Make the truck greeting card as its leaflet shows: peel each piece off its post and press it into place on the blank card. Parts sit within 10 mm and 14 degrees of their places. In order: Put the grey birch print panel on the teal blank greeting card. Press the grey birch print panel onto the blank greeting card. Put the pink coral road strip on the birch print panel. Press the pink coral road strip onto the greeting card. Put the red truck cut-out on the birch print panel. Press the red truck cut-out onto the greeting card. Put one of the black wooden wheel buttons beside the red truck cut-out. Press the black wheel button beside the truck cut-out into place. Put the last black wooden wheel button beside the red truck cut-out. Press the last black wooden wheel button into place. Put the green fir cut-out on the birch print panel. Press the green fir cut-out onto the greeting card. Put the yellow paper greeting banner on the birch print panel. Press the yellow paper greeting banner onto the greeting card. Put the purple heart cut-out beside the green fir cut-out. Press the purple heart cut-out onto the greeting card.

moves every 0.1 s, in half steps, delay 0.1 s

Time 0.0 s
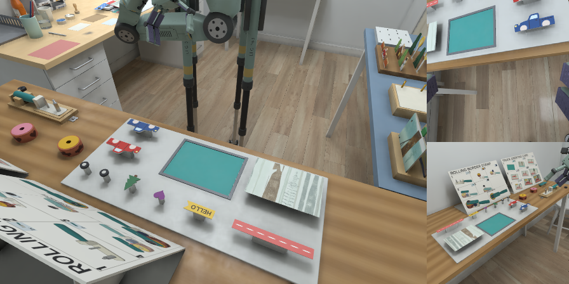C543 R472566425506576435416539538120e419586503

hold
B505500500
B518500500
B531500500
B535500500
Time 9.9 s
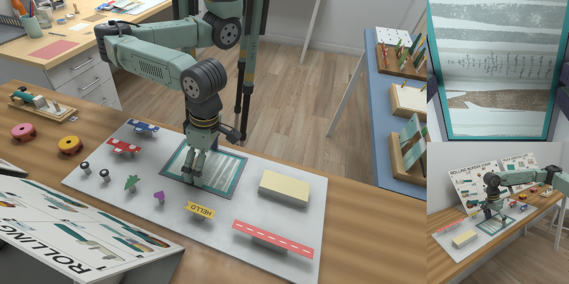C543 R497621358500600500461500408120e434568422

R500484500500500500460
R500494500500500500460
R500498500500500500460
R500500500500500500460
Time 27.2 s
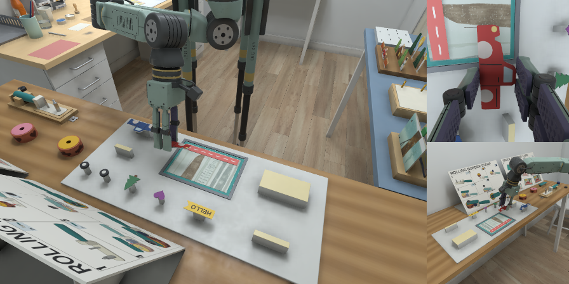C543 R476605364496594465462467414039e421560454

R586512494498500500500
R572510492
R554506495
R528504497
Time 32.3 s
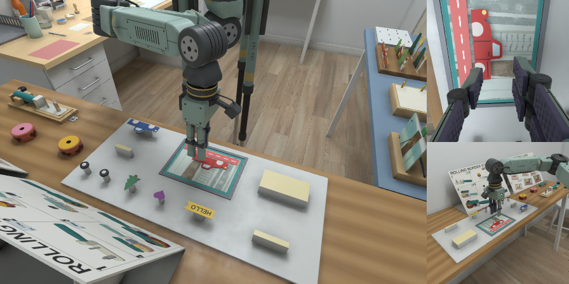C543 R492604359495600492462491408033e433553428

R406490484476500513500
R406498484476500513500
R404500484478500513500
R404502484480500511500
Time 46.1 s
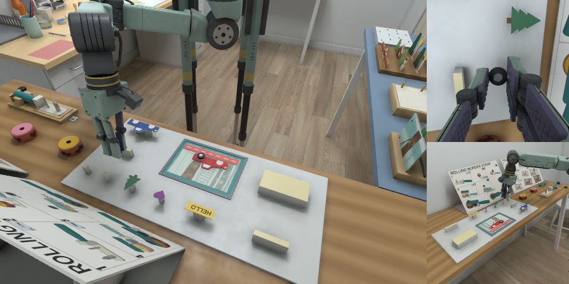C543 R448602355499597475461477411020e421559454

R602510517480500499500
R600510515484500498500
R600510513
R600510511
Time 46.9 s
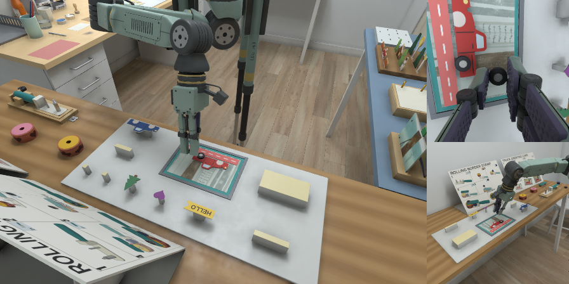C543 R492606361499592462461464415020e424557446

R576506510
R554504507
R530502505
hold
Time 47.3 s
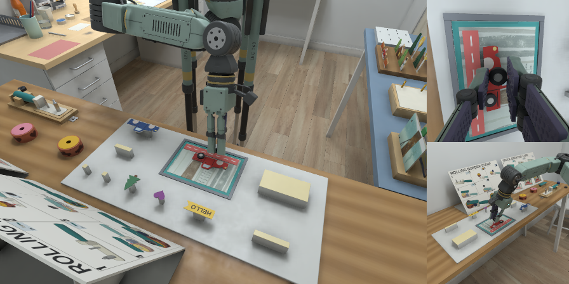C543 R506608363499592462461465415020e430554434

hold
hold
R500510494514500500500
R500520490528500499500
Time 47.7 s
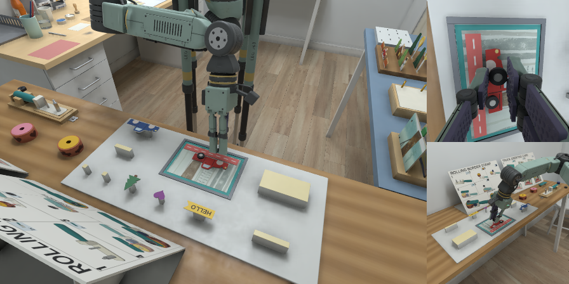C543 R507608363500593463461466415020e430554433

R502524490534500501500
R500524492534500501500
R500522492536500499500
R500522494532500499500
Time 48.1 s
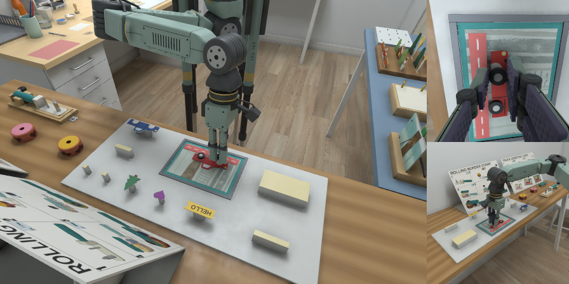C543 R507613361500599488461489409020e435555425

R502520496520500501500
R500516498
R500510500
R500504500500500500510
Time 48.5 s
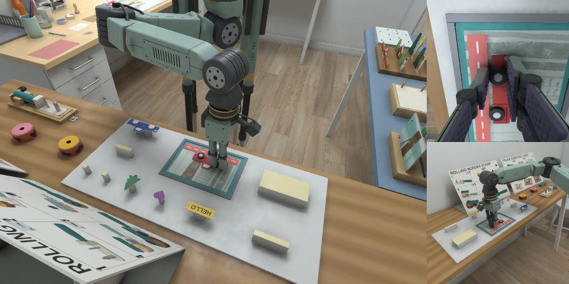C543 R507617360500600500461500408020e439557419

R500500500500500500506
hold
hold
hold
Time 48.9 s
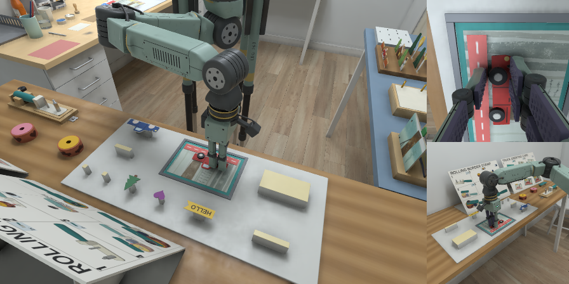C543 R507617360500600500461500408026e439557419

R500492500
R500484500
R500486500
R500492500500500500483
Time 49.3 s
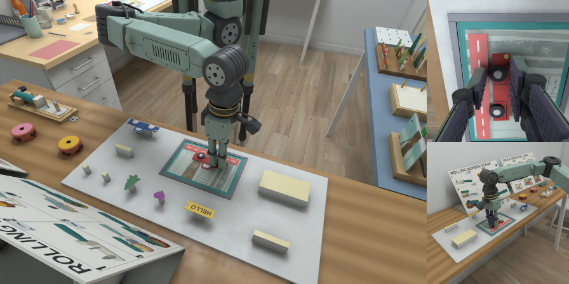C543 R507615360500600500461500408026e439556419

R500498500
R500502500
R500508500
R500512500
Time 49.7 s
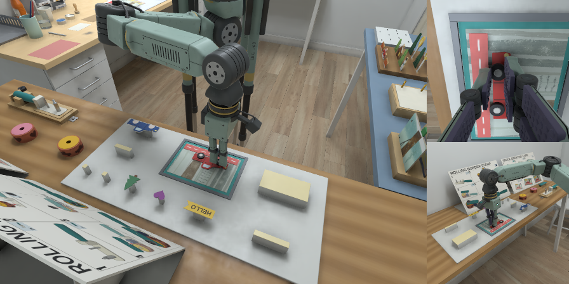C543 R507615360500600500461500408010e439556419

R500510500
R500508500
hold
hold
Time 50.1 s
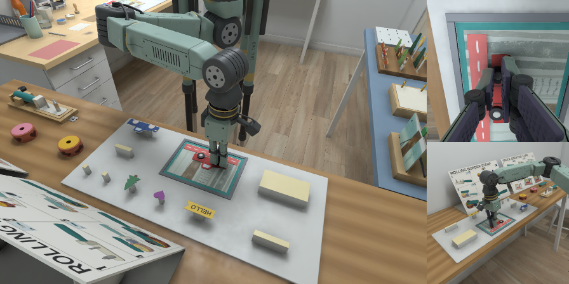C543 R507616360500600500461500408007e439557419

R500500500
R500496500
R500500500
R500504500
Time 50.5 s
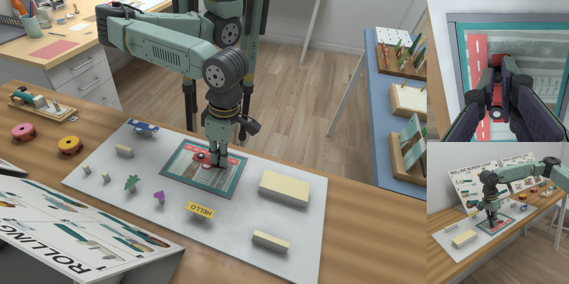C543 R507616360500600500461500408008e439556419

R500506500
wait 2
R500500500500500500505
R500496500
R500488500
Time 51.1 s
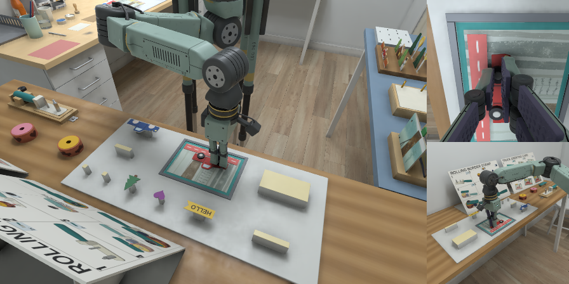C543 R507616360500600500461500408009e439557419

R500478500500498500532
R496464500498484504500
R490456498494470508500
R476454493492464510500
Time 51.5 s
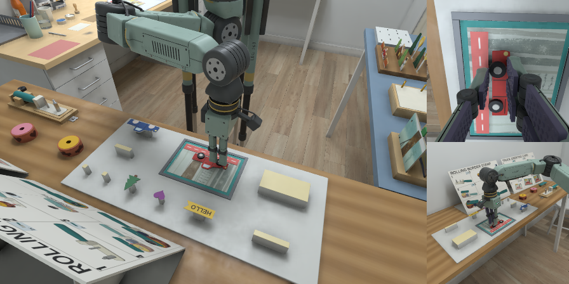C543 R506612360499600499466499406023e439554419

R462456487492464512500
R450468485494464512500
R444480483494464512500
R437490480492464510500
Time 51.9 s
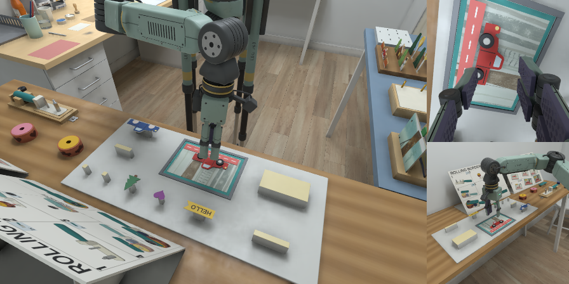C543 R499603358491599493492492401044e438550423

R437494480492464510500
R438498482492464512500
R438500482492464512500e477516531
R438502482492464512500
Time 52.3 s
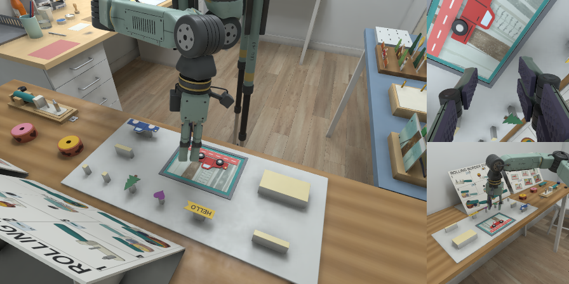C543 R485601354487598484520487403044e433551430

R435500480492462512500
R438500482492464512500
R438500482492464512500
R440502482492464512500
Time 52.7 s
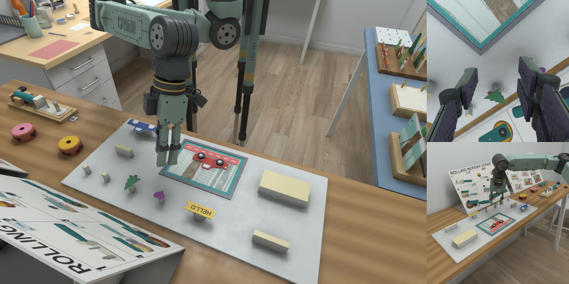C543 R472601349484595475547485413044e428554437

R444502483492464510500
R452500487492464510500
R464500491494466510500
R482500494496478508500
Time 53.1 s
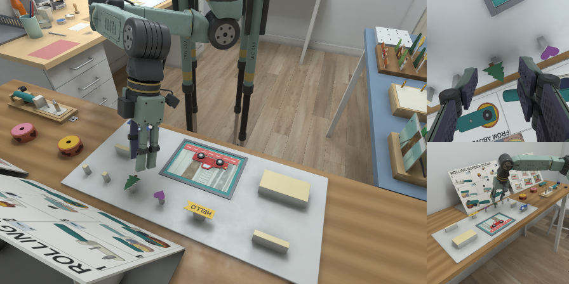C543 R460601346485593465570485430044e424557445

hold
hold
R500500500
R498502498502500500500
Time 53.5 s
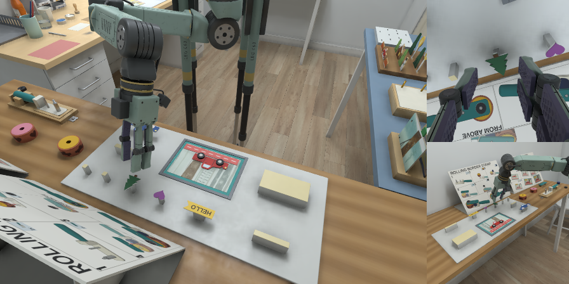C543 R457601345485591462577487437044e423558447

R496510492514500494500
R496520486528500489500
R496526484534500487500
R496526486534500487500
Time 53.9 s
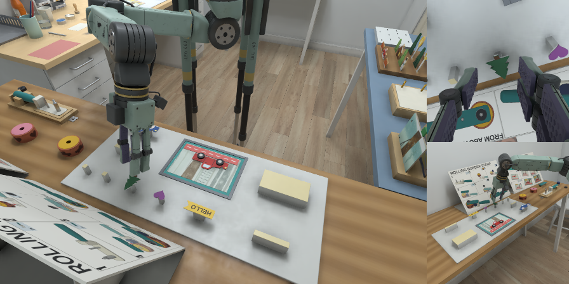C543 R456604344489595472576490436044e425559442

R496526490536502487500
R496526492534500487500
R500522494520500491500
R500516498
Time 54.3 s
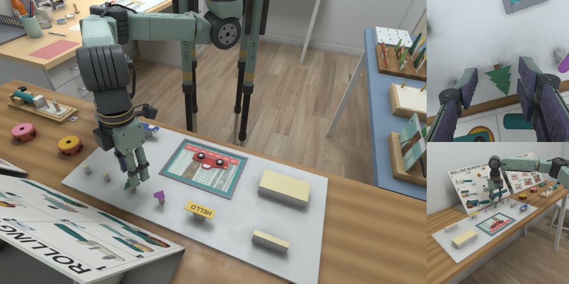C543 R456609341499600497576499435044e431560429

hold
hold
hold
R500500500500500500482
hold
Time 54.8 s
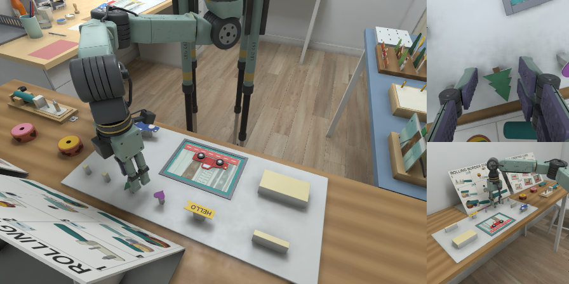C543 R456611341500600500576500435044e431561428

hold
hold
hold
hold
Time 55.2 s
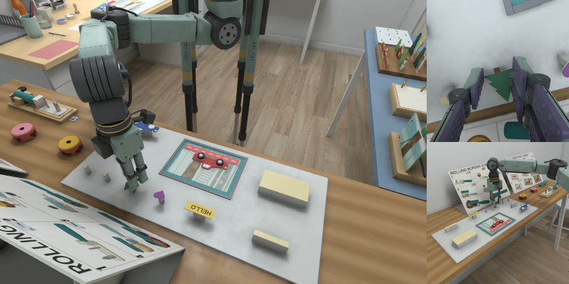C543 R456611341500600500576500435031e431561428

R500498500
R500492500500500500495
R500484502
R508470506494500502500
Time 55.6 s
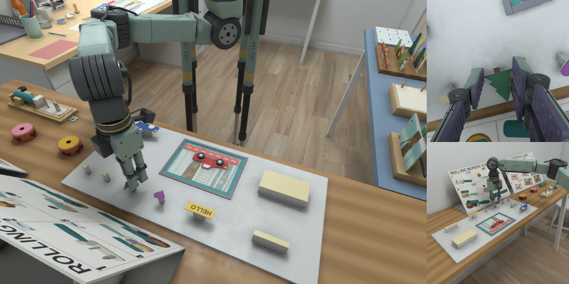C543 R456610341500600500576500435031e432561427

R520458513488500502500
R545466529482500502500
R569484542476500503500
R581502548476500505500
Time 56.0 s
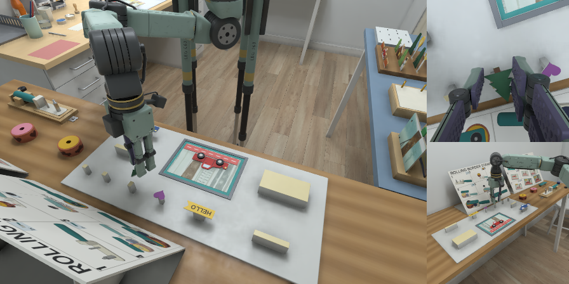C543 R463603346498599489576494435031e429557433

R583512550476500503500
R581520548476500503500e485514528
R577520546476500503500
R567516538480498501500
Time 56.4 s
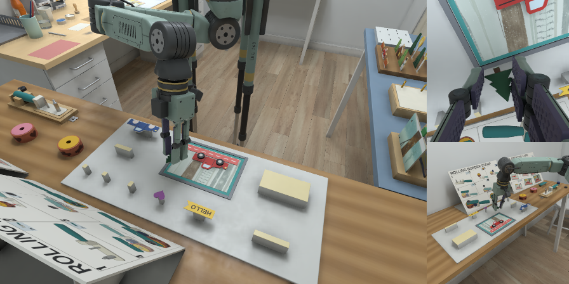C543 R481606356494595470576485437031e425558441

R545510527486498500500
R524506515492500500500
hold
hold
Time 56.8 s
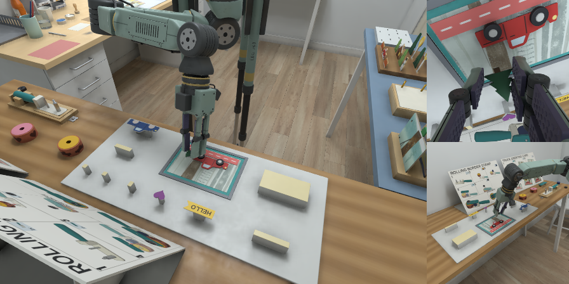C543 R489608361493592461576480439031e425559443

hold
R498512496516500498500
R498520490530500495500
R500524488536500495500
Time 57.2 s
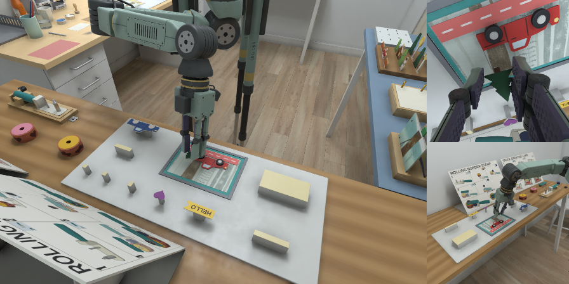C543 R489610361495595469576483437031e425559442

R500524492534500495500
R500522494534500495500
R498522494530500493500
R498520496514500490500
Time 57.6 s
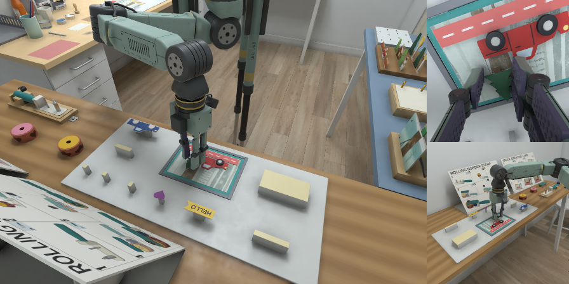C543 R489614359499600494576497435031e430560431

R498516500496500486500
R498508502492500490500
R500504500496500496510
R500502500500500500506
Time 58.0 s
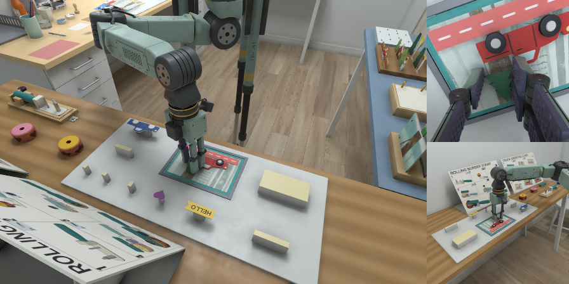C543 R488617358507600494575491435031e428564432

R500500500500500500500
R500500500
R500500500
R502496500506500508500
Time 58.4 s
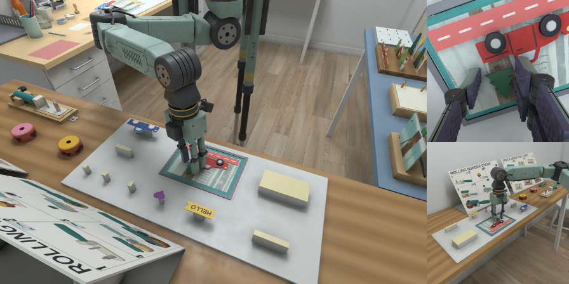C543 R488617358507600494575491435037e428564432

R502490498512500514500
R500490492510500510500
R498494488504500504471
R498498492
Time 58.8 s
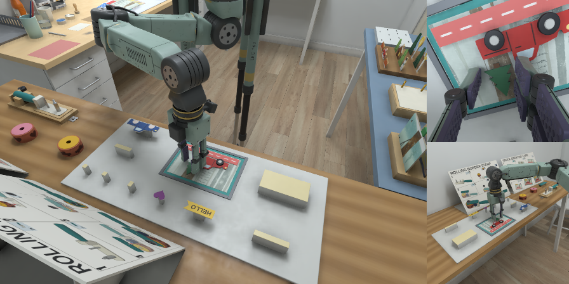C543 R488616357500600500576500435037e431561428

R500502496
R500508500
R500510500
R500510500
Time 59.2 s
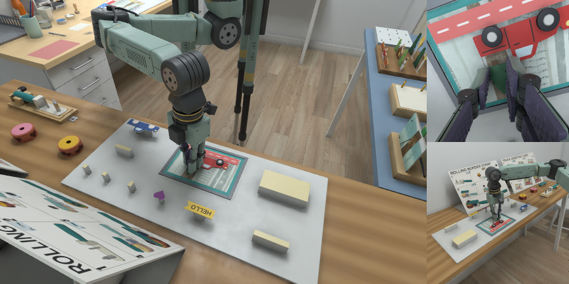C543 R488617357500600501576500435014e432561427

R500508500
hold
hold
R500500500
R500496500
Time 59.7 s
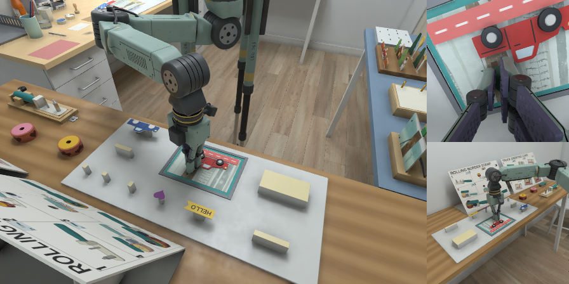C543 R488618357500600500576500435005e432562427

R500500500
R498506500
hold
hold
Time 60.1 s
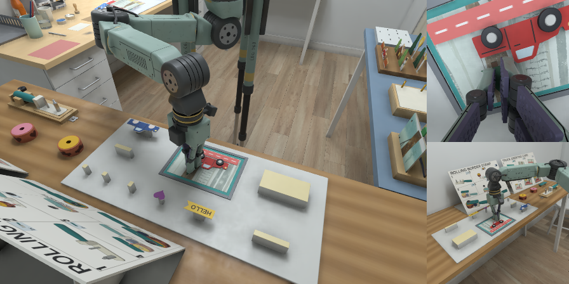C543 R488618357500600500576500435005e432562427

R500500500500500500505
R500496500
R500490500
R500482500498502500524
R500474500494516498500
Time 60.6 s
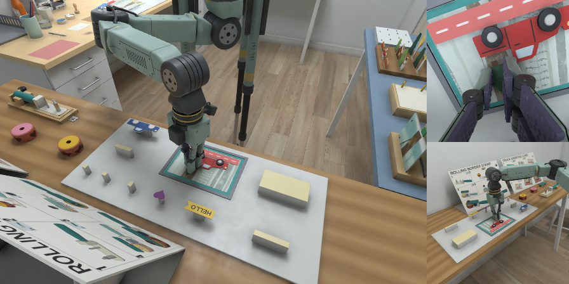C543 R488617357500600500576500435011e432561427

R500468500492530494500
R500462494490536492500
R502458486488536492500
R503462478488536492500
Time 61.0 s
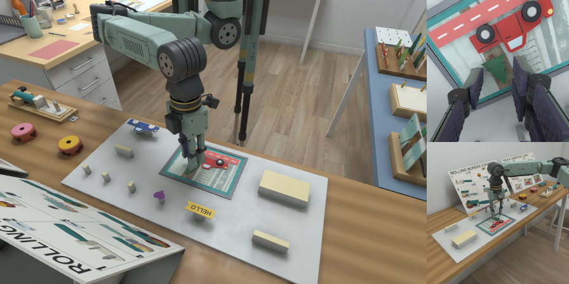C543 R488610356503600494563494422032e431558430

R507470470488536492500
R509478464490536494500
R511484460490536494500
R509490458488536492500
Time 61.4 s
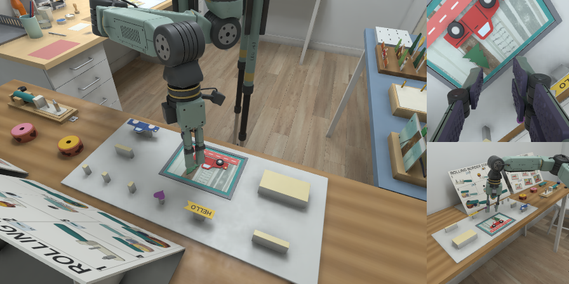C543 R490603350505599484539484409032e431555430

R509494456488536492500
R511496458488536492500
R513498456488538492500
R511500458488536494500
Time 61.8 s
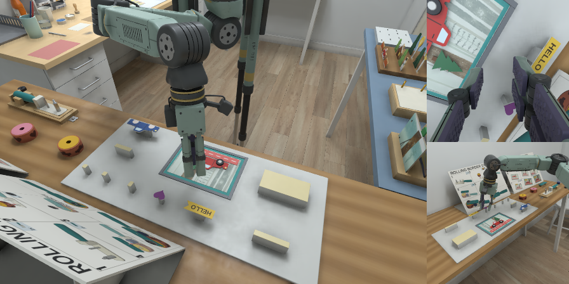C543 R492601341505597475511475404032e434554427

R509500456486536494500
R511500458486536492500
R511500460488536492500
R509500466488536492500
